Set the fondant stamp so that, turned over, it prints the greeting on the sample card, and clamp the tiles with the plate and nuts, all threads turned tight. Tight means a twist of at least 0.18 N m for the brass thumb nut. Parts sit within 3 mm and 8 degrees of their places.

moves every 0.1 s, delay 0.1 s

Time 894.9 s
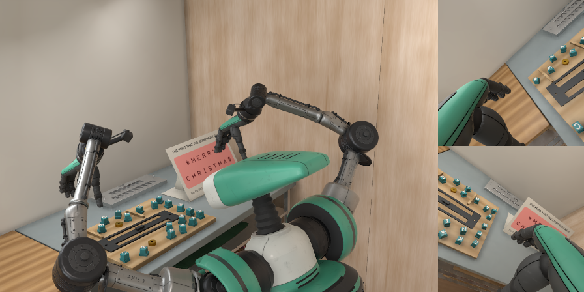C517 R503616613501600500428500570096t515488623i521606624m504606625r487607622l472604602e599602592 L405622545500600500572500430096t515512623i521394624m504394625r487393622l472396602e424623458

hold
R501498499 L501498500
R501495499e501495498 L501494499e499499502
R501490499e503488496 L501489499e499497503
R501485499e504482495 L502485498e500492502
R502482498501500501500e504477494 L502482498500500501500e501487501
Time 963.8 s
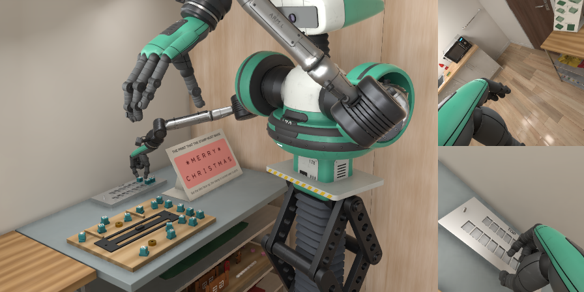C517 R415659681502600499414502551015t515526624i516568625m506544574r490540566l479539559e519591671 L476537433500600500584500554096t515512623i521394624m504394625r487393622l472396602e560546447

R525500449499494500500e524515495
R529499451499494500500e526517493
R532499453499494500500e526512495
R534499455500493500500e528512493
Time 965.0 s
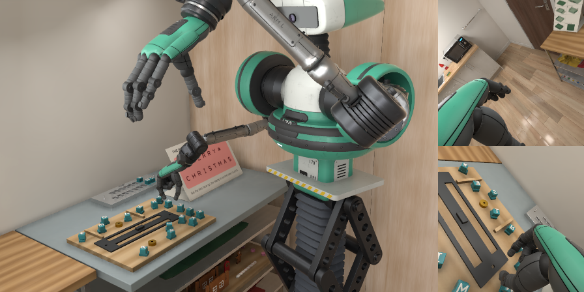C517 R451658625500600500404500527015t515526624i516568625m506544574r490540566l479539559e548601663 L476537433500600500584500554096t515512623i521394624m504394625r487393622l472396602e560546447

R520509478500496500500e509502495
R514512485e506502496
R508511492499498499500e503502497
R503507496e501501499
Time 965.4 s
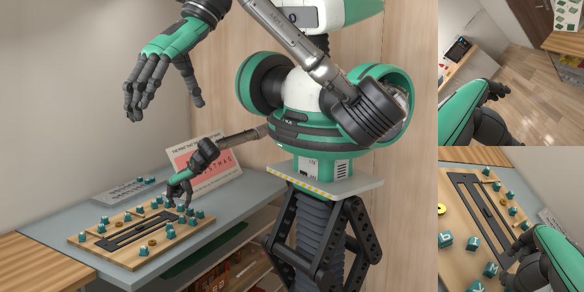C517 R459662615499600501402499521015t515526624i516568625m506544574r490540566l479539559e552602661 L476537433500600500584500554096t515512623i521394624m504394625r487393622l472396602e560546447

hold
R500500500500500500500
hold
hold
hold
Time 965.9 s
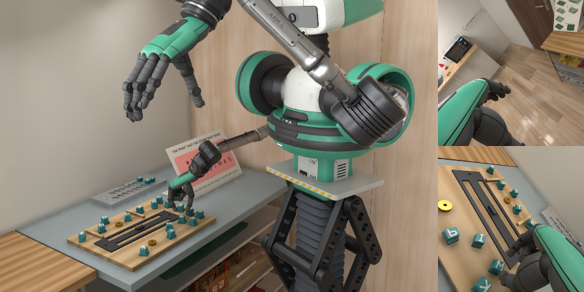C517 R460663614500600500402500520015t515526624i516568625m506544574r490540566l479539559e552602660 L476537433500600500584500554096t515512623i521394624m504394625r487393622l472396602e560546447

hold
R500508497
R500516495500499500500
R500519495
R500515498
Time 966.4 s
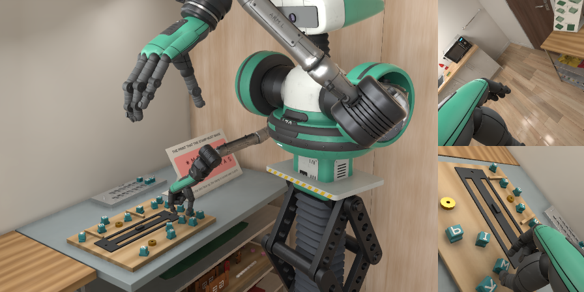C517 R460668613500600500402500519015t515526624i516568625m506544574r490540566l479539559e552604659 L476537433500600500584500554096t515512623i521394624m504394625r487393622l472396602e560546447

R500509500
hold
hold
Rt500502500i500498500
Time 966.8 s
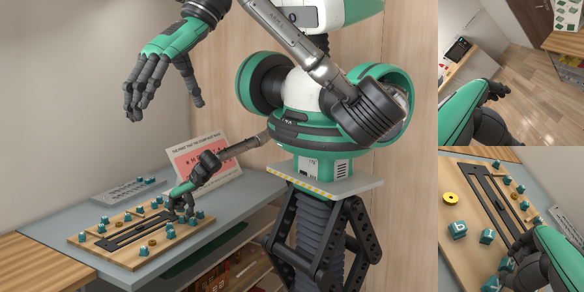C517 R460671612500600500402500519015t515526624i516568625m506544574r490540566l479539559e552605658 L476537433500600500584500554096t515512623i521394624m504394625r487393622l472396602e560546447

Rt500504500i500496500
Ri500496500
Rt500503500i500495500
Rt500503500i500495500
Rt500503500i500495500
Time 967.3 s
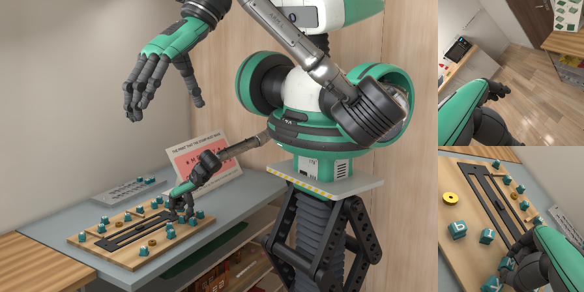C517 R460671612500600500402500519008t515530624i516563625m506544574r490540566l479539559e552605658 L476537433500600500584500554096t515512623i521394624m504394625r487393622l472396602e560546447

Rt500501500i500499500
Rt500505499i501494498r500500499
Rt501511497i502488496m500500497r500500497l500500498
Rt501516495i502484494
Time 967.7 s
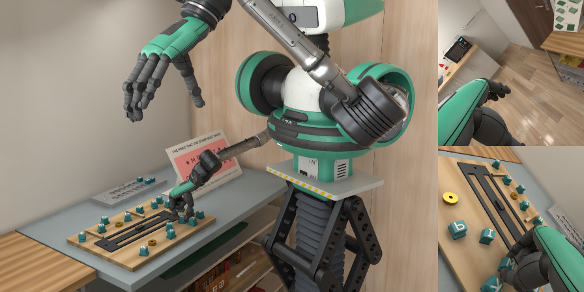C517 R460671612500600500402500519006t515531624i516560625m506544574r490540566l479539559e552605658 L476537433500600500584500554096t515512623i521394624m504394625r487393622l472396602e560546447

Rm500500497r500500497l501500497
Rt502517494i503484494m500500497r500500497
Rm500500497r500500497l501501497
Rm500500497r500500497
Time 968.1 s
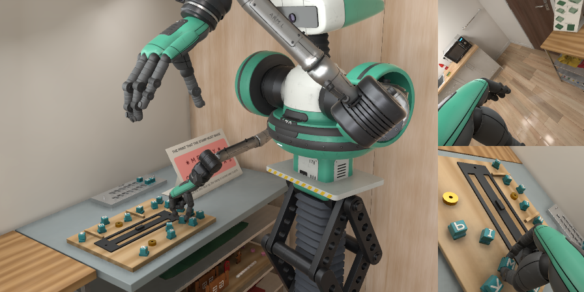C517 R460671612500600500402500519004t515532624i516560625m506544570r490540562l479539556e552605658 L476537433500600500584500554096t515512623i521394624m504394625r487393622l472396602e560546447

Rt501516495m500500497r500500497l500500498
Rm500500497r500501497l500500498
R500493500
R500480500t502516495m500500497l500501498
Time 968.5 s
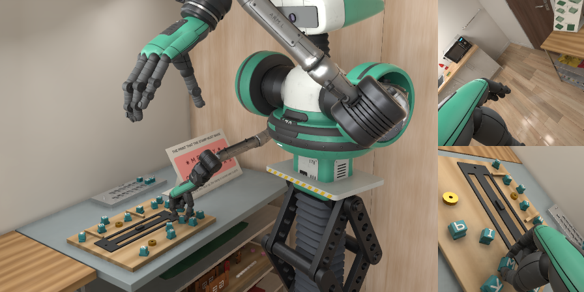C517 R460671612500600500402500519005t515532624i517560625m506544566r490540558l479540553e552605658 L476537433500600500584500554096t515512623i521394624m504394625r487393622l472396602e560546447

R495471505500501500500e497492509
R487469515500503500500m500501498r499501499l500501499e493491510
R478475527500505500500e490493510
R470484537500506500500e489497506
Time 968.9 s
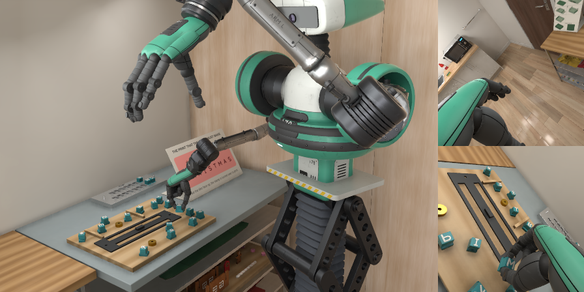C517 R457660616500600500402500522005t515532624i517560625m506545563r490541557l478541552e551602661 L476537433500600500584500554096t515512623i521394624m504394625r487393622l472396602e560546447

R464493544500507500500r500501499l500501499e490507498
R462496546500507500500e488510496
R463499546501507501500e483506500
R463499546501506501500
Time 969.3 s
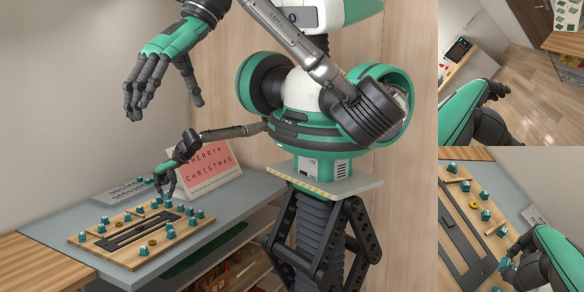C517 R444657634501600499405501531005t515532624i517560625m506545563r490542556l478542551e546604662 L476537434499600500584500554096t515512623i521394624m504394625r487393622l472396602e560546447

R463499547501507501500
R463499547500507500500
R465500547500507500500
R466499548500506501500e473494505
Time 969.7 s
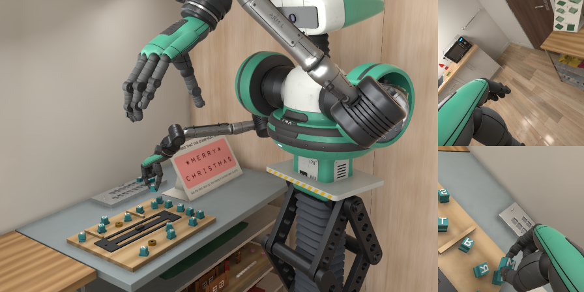C517 R429657653501600500408501539005t515532624i517560625m506545563r490542556l478542551e537604664 L476537433499600500584500554096t515512623i521394624m504394625r487393622l472396602e560546447

R468499549501507501500e473492505
R468498550501507501500
R470499551501507500500t503516495r500501500
R472499552501506500500
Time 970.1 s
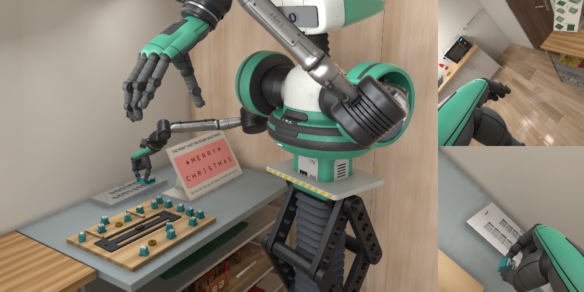C517 R417656673500600500412500548005t515532624i517560625m506545563r490542556l478542551e525601666 L476537433499600500584501554096t515512623i521394624m504394625r487393622l472396602e560546447

R474500552501506501500
R476502550501507501500
R480505545501506500500e469489498
R483510537501505500500e471490496
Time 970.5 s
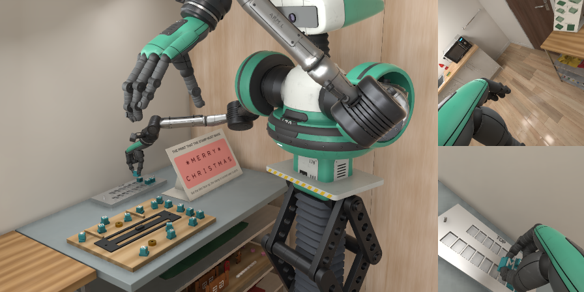C517 R407657694500600499417500555005t516532624i517560625m506545563r490543556l478542551e513598666 L476537434499600500584500554096t515512623i521394624m504394625r487393622l472396602e560546447

R488514527501504501500
R493518516501503501500
R497518507
R499517502501501500500
